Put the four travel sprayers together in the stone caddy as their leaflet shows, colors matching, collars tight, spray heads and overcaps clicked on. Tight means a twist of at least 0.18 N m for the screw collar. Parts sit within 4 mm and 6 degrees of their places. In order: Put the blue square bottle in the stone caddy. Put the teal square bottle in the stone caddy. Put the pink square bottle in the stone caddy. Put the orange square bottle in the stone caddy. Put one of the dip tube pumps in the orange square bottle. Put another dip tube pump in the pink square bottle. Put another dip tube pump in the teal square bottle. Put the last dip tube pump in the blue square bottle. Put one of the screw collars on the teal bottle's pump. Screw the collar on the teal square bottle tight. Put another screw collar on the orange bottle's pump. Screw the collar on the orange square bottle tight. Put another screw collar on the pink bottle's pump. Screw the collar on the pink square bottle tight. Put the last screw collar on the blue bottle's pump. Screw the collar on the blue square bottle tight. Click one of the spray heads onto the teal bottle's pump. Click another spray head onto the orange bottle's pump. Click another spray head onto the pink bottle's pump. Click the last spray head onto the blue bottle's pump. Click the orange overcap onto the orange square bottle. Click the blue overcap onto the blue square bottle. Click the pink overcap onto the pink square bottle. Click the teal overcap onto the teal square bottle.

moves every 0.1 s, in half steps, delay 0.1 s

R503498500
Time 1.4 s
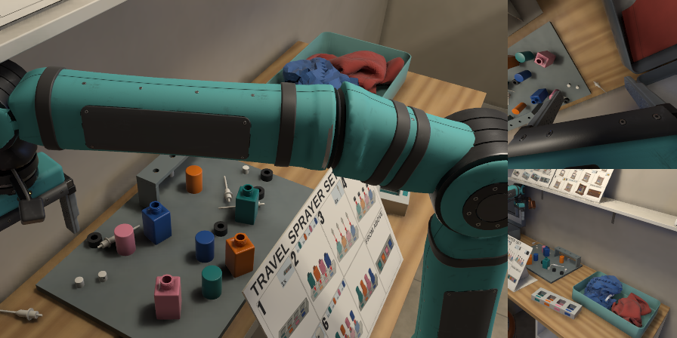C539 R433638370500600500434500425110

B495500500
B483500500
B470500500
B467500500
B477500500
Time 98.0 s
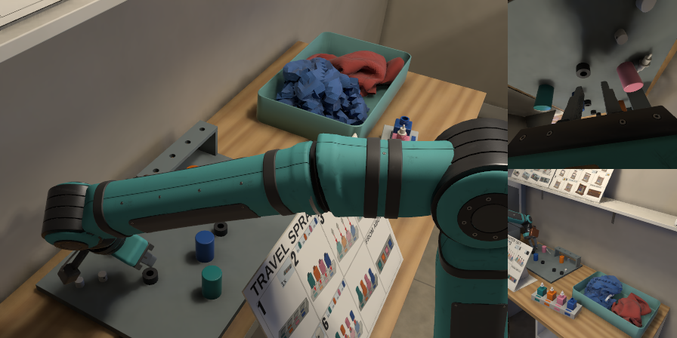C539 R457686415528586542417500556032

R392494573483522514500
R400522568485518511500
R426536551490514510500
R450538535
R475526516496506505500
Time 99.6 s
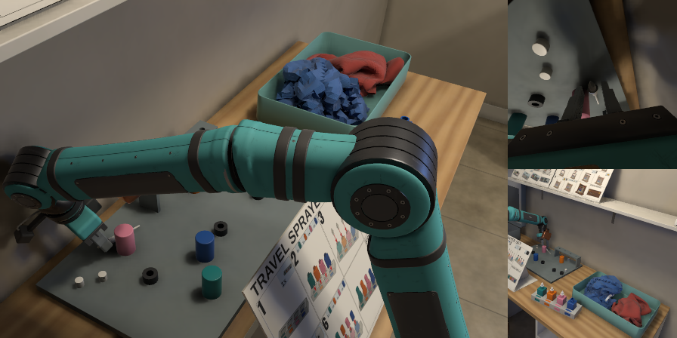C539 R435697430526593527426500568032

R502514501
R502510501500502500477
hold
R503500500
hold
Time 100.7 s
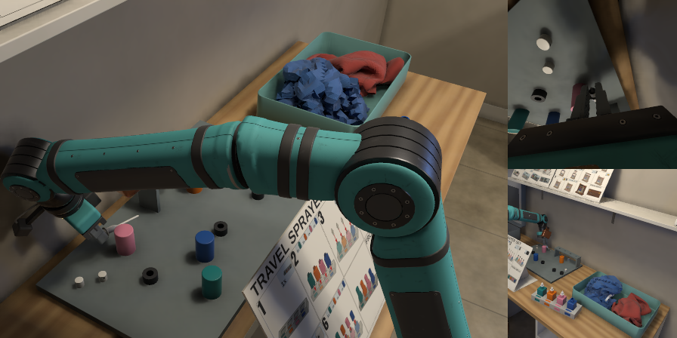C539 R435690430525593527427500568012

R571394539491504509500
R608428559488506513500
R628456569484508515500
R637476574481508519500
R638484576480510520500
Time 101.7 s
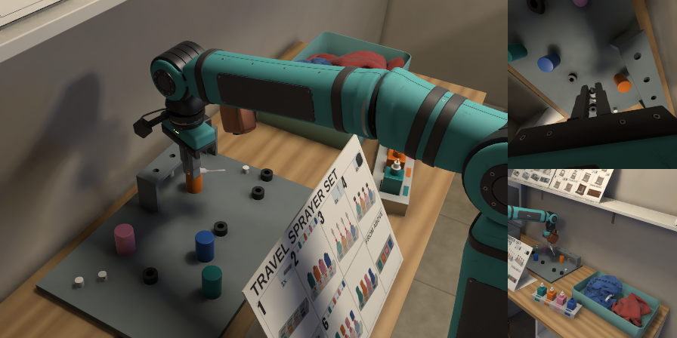C539 R480671455503600502435500576012

R634484573479514529500
R634484574478514532500
R633484573478514531500
R632484574477514533500
R633484574478514534500
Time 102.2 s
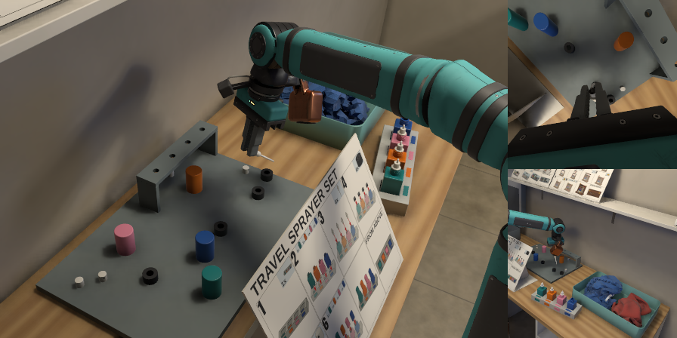C539 R508668471480597486443500582012

R632482575477514534500
R631480576480514533500
R632480576480514533500
R632480576482514533500
R633480575482512533500
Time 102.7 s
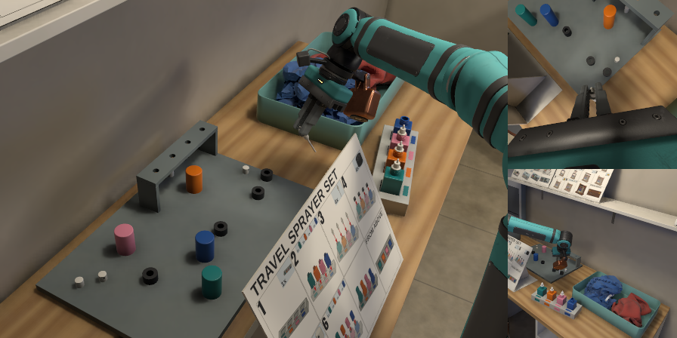C539 R536664487454585475452500588012

R633480576484512534500
R634480577485512533500
R634480578485512533500
R635480577488510530500
R635480579488510530500
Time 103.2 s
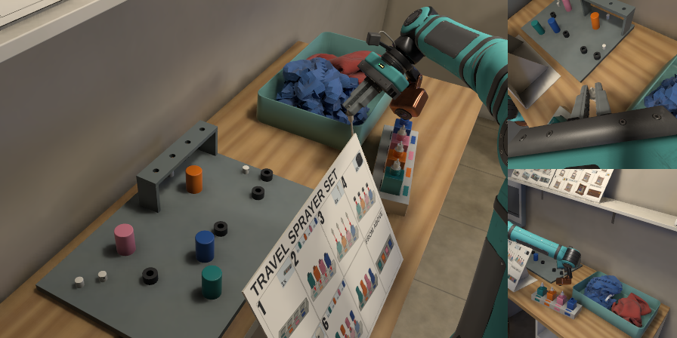C539 R564660504433569471460500592012

R637480578488510527500
R637480578489510526500
R627482573492508523500
R613484564493506519500
R589486549496504513500
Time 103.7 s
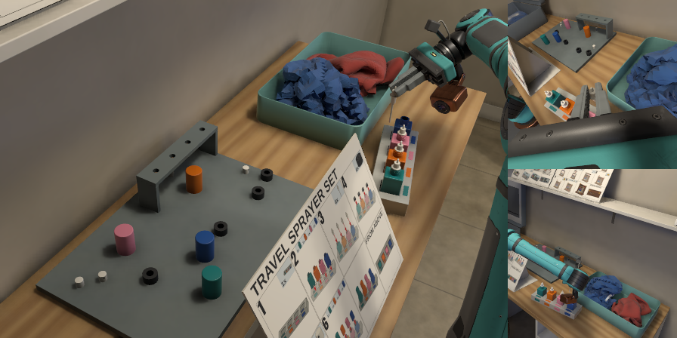C539 R592657520420552471466500594012

R566488535497502509500
R537492519
hold
R504498501
hold
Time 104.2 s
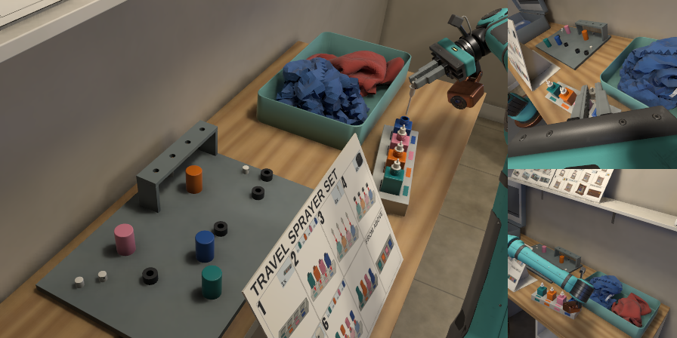C539 R603656527417548471467500595012

hold
hold
hold
R498496493
hold
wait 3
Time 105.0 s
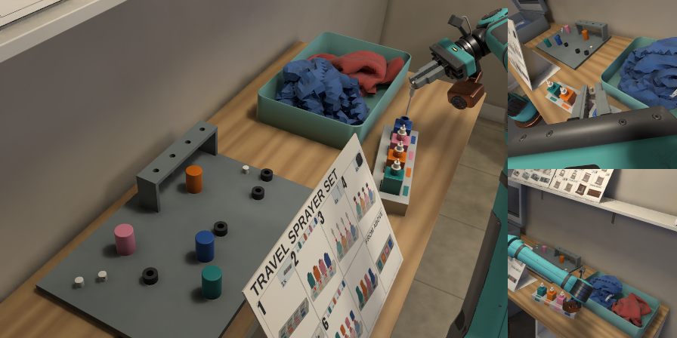C539 R602656526417548471467500595012

R500506500
R500516500
R500526500
R500534497
R500542497
R501550496
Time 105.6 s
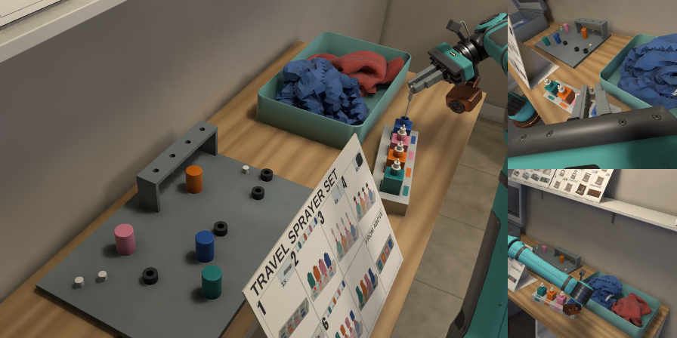C539 R602660527417548471467500595012

R500554497
R500554497
R500550497
R500544497
R501536499
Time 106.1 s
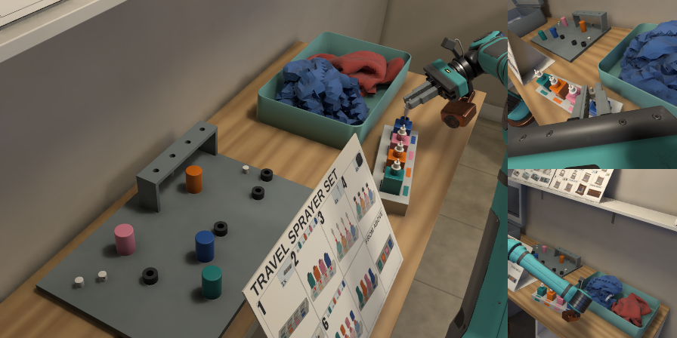C539 R602671526417548471467500595012

R500530497
R500522497
R500516497
hold
hold
